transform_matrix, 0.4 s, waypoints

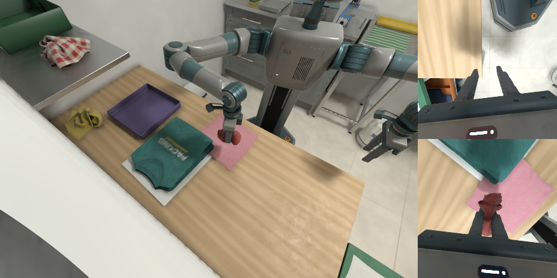R 571 -186 141, 0 0 -100, -98 -18 0, 17. L 430 389 142, 0 0 -100, -99 11 0, 50. Base. Camera 1051 -77 839, -52 -22 -82, -38 93 -1
right matrix: 0.179 -0.984 0.001 0.571 -0.984 -0.179 0.002 -0.186 -0.002 -0.001 -1.000 0.141; gripper: 0.017
left matrix: -0.106 -0.994 -0.003 0.430 -0.994 0.106 0.000 0.389 0.000 0.003 -1.000 0.142; gripper: 0.050
base: 0.000 0.000 0.000

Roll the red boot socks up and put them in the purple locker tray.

right matrix: -0.274 -0.962 0.001 0.567 -0.962 0.274 0.001 -0.319 -0.001 0.000 -1.000 0.139; gripper: 0.010
left matrix: -0.107 -0.994 0.002 0.430 -0.994 0.107 0.002 0.389 -0.002 -0.002 -1.000 0.142
